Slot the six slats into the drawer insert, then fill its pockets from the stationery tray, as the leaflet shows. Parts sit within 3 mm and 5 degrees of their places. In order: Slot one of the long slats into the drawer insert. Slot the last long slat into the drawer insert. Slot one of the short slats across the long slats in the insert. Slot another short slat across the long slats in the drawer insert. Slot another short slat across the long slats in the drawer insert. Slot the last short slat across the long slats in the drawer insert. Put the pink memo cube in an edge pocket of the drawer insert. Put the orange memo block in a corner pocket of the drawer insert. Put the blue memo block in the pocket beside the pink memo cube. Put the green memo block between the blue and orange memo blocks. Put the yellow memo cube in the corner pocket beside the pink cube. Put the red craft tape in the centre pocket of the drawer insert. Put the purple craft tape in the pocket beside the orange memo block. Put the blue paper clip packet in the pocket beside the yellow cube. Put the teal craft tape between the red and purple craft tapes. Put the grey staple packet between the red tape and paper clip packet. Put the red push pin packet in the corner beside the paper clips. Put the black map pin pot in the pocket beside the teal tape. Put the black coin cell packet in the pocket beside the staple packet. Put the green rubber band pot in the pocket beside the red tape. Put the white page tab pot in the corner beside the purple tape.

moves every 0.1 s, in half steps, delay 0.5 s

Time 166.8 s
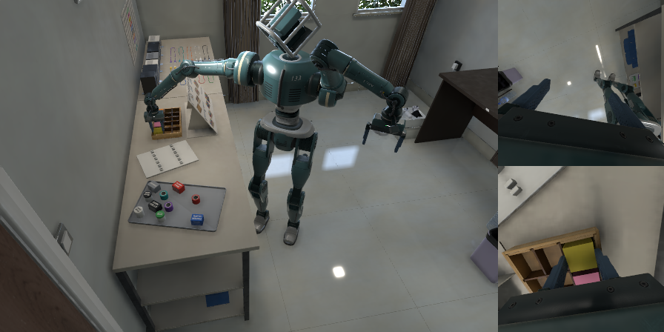C543 R359789633500600499401500483050e420692639 L628699483500600500408500540110e569623525

hold
R500502500500500500510
R500502500500500500507
hold
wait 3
R500480500
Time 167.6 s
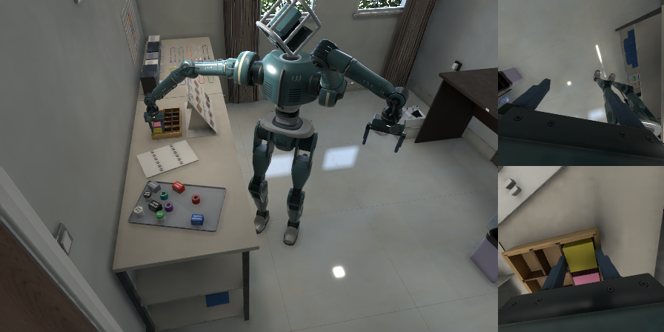C543 R359789633500600499401500483056e420692639 L628699483500600500408500540110e569623525

R502456496
R509432480
R523426458500502500500
R541450429500506500500
R555484402498506499500
R560502391498506499500
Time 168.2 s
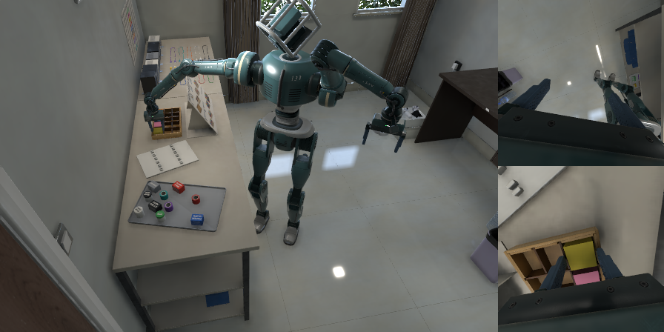C543 R359786633500600499401500483057e420691639 L628699483500600500408500540110e569623525

R560502391500508500497
R564502388501508498500
R560502391498506499500
R560502391498506499500
R560502391498508499500
